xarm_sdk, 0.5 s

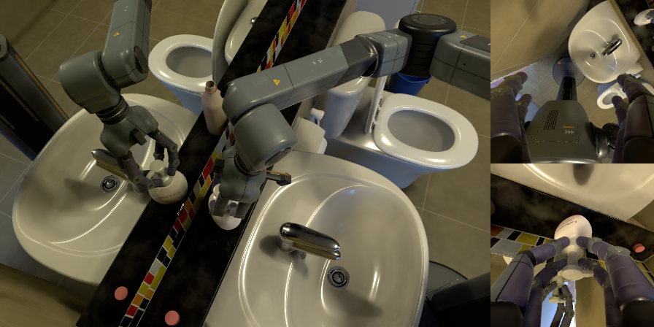R 600 -476 130, 29 -16 -94, 43 90 -2, 9, tips 22 -12 176, 22 16 177, -22 19 176, -22 -17 176. L 362 -48 524, 0 0 -100, 0 -100 0, 151, tips 22 88 176, 22 -88 176, -22 -88 176, -22 88 176. Camera 647 -156 856, -14 -46 -88, -93 37 -4
right.set_servo_cartesian([600.4, -475.6, 129.7, -178.9, 19.2, 154.9])
right.set_gripper_position(53)
right.move_thumb(22.4, -12.4, 175.6)
right.move_index(22.1, 16.2, 177.4)
right.move_middle(-22.1, 18.7, 176.1)
right.move_ring(-22.1, -17.1, 176.5)
left.set_servo_cartesian([362.2, -47.7, 524.2, 179.8, -0.2, 0.0])
left.set_gripper_position(850)
left.move_thumb(22.1, 87.6, 175.9)
left.move_index(22.1, -87.6, 175.9)
left.move_middle(-22.1, -87.6, 175.9)
left.move_ring(-22.1, 87.7, 175.9)

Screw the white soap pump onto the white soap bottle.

right.set_servo_cartesian([598.9, -474.9, 103.1, -179.2, 16.2, 142.1])
right.set_gripper_position(0)
right.move_thumb(20.2, -9.9, 175.4)
right.move_index(22.1, 10.7, 175.7)
right.move_middle(-22.1, 12.0, 174.8)
right.move_ring(-22.1, -11.4, 177.3)
left.set_servo_cartesian([362.2, -47.9, 522.4, 179.9, -0.1, 0.0])
